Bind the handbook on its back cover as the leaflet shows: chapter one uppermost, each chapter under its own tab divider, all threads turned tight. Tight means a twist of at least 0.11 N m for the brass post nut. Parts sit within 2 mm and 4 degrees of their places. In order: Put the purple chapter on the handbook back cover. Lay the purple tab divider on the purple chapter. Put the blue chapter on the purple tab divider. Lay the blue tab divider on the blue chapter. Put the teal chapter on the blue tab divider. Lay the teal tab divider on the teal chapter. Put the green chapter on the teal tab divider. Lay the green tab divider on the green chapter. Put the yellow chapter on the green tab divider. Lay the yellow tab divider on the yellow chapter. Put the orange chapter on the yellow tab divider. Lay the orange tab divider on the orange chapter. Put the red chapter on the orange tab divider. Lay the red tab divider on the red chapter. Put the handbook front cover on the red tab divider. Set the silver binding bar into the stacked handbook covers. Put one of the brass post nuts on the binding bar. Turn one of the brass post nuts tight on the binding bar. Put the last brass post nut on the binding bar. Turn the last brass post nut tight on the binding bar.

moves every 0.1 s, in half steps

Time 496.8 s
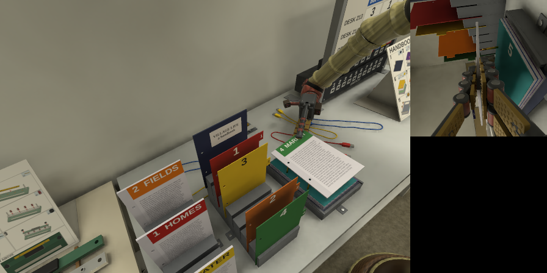C540 R561627385454513412513599508003e626537387

R502506498
R502508500
R502510498
R502514498
R502514498
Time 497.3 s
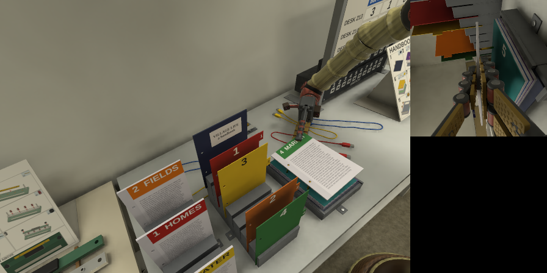C540 R561631385454513412513599508003e626540387

hold
hold
hold
hold
hold
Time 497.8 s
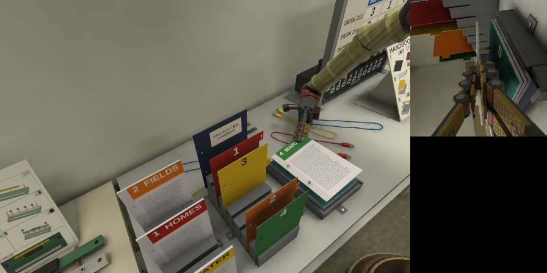C540 R561632385454513412513599508003e626541388

R502506500
R502516500
R502522498
R502518498500500500510
R504510498500500500506
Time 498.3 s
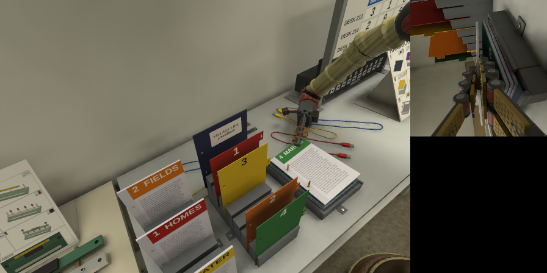C540 R561637385454513412513599508003e626545388

hold
hold
hold
hold
R502496500502500500500
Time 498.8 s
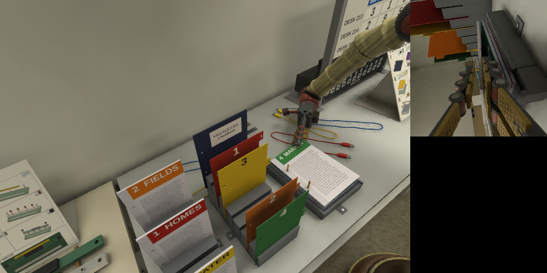C540 R561637385454513412513599508012e626546388

R506494508510500496500
R510492518518500492500
R516490526528500486500
R518492530532500484500
R518490534536500481500
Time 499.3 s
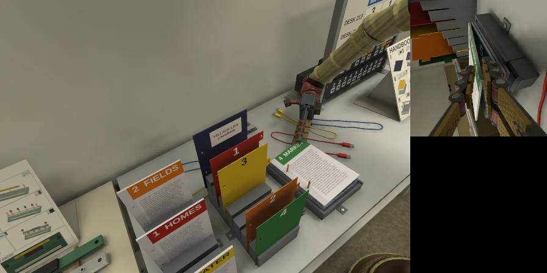C540 R564636391456534417523594526012e628535387

R518490534536500481500
R518490534538500481500
R518486528536500483500
R510462504532496498500
R502436474526492512500
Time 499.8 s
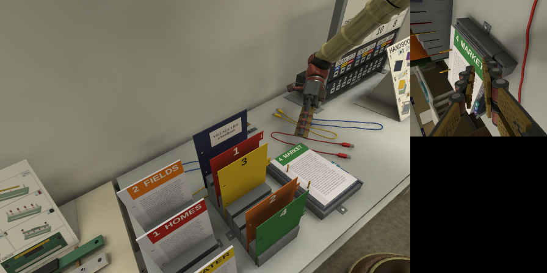C540 R567633397461559430532580550012e630516381

R495432446524488522500
R491440432524486526500
R489452426524486528500
R485456426522486530500
R487458426522486530500
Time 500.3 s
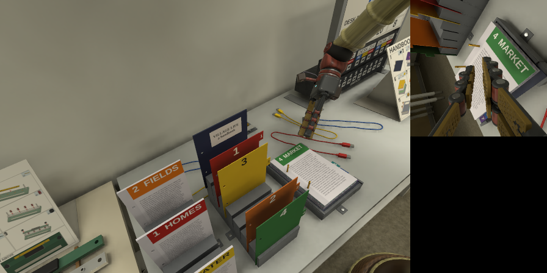C540 R564619381454564439508572569012e633494365

R487458424522486530500
R487458424522486528500
R487460422522486528500
R487460424522486530500
R487460424522486530500
